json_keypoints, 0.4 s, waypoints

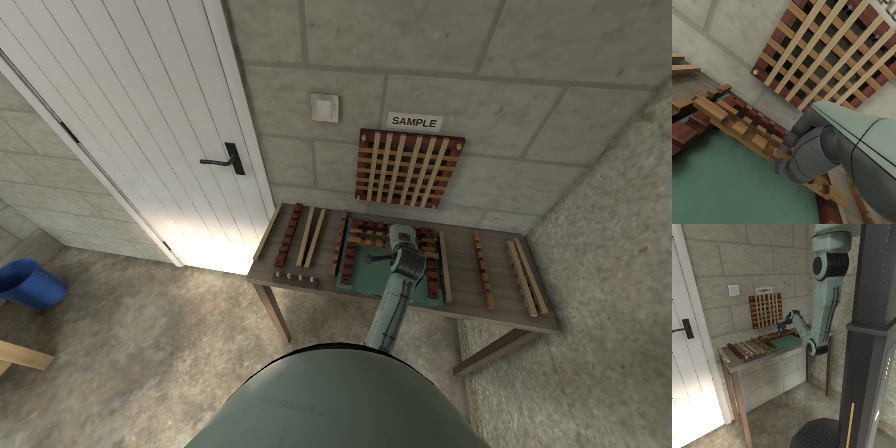R 634 -186 71, 29 -5 -95, 94 -19 30, 2, tips 20 42 149, 21 72 150, 8 54 76, -13 52 68. Base. Head 1 49. Camera 108 2 796, 65 1 -76, 2 -100 0
{"arm": {"points": [598.9, -180.0, 185.8, 623.8, -183.5, 67.9, 644.4, -187.7, 74.5], "thumb": [20.5, 41.8, 148.7], "index": [21.4, 71.6, 150.1], "middle": [8.3, 54.2, 75.9], "ring": [-13.4, 51.8, 67.6]}, "base": [0.0, 0.0, 0.000], "head": [0.022, 0.856]}

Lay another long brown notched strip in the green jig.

{"arm": {"points": [601.4, -179.6, 184.1, 626.5, -184.3, 66.4, 645.4, -187.2, 72.3], "thumb": [22.4, 53.1, 145.5], "index": [23.0, 60.9, 146.5], "middle": [8.2, 54.2, 75.7], "ring": [-13.4, 51.9, 67.6]}, "head": [0.022, 0.859]}
